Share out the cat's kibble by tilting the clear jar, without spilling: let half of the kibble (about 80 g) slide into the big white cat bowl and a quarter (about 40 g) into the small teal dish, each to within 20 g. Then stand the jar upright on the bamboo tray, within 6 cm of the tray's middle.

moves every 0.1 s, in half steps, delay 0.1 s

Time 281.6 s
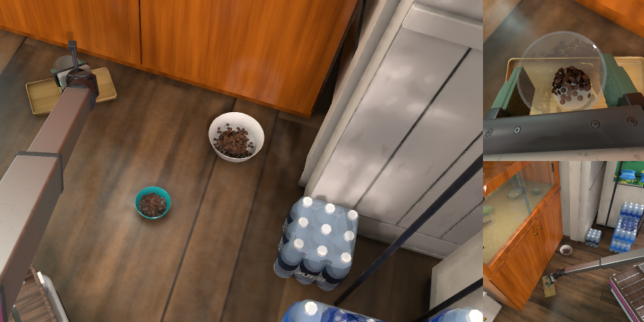C558 R408842530457554572586500551079e430801474

R500500500500500500515
hold
hold
hold
hold
hold
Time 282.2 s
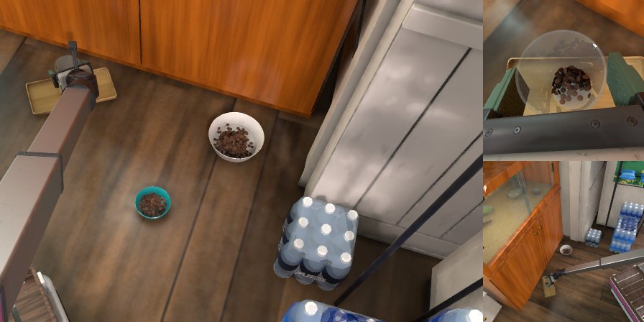C558 R408842530457554572586500551094e430802474

R502494498
R504488494
R507478487
R512462479
R520446468
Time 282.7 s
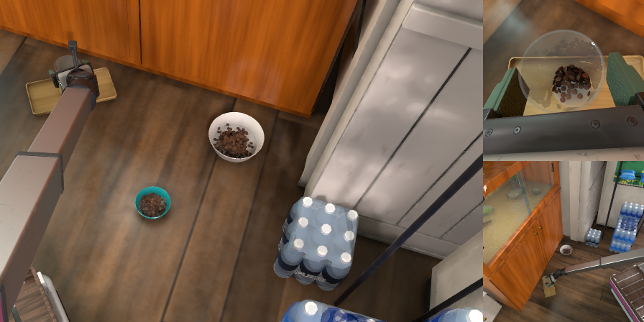C558 R409839529457554572586500551094e432798471

R525430458
R528422452
R530420450
R528428452
R521446464
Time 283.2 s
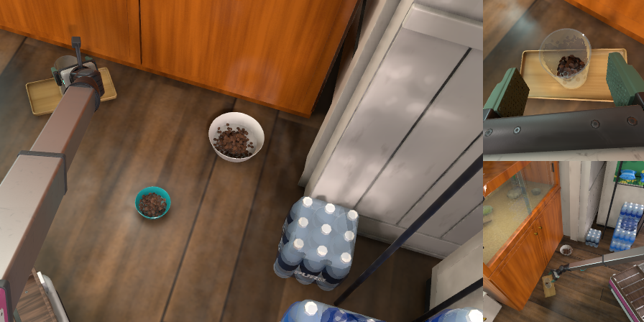C558 R416823518457554572586500551094e437784462

R512466479
R505482492
hold
hold
hold
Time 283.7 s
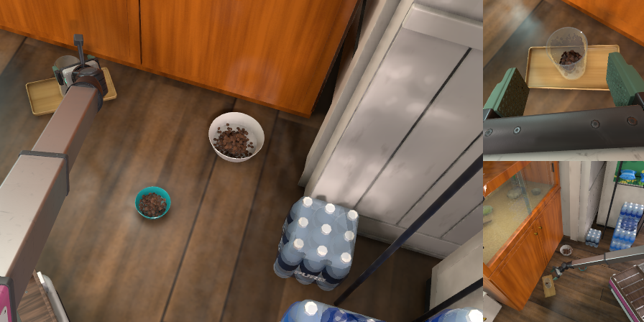C558 R419815513457554572586500551094e440776456

R500498500
hold
hold
hold
hold
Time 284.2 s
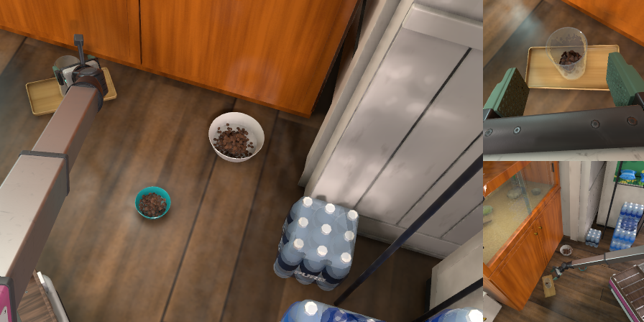C558 R419816513457554572586500551094e440776456

hold
hold
hold
hold
hold
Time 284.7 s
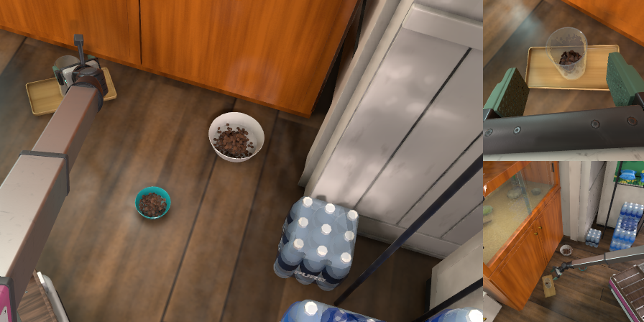C558 R419816513457554572586500551094e440776456

done
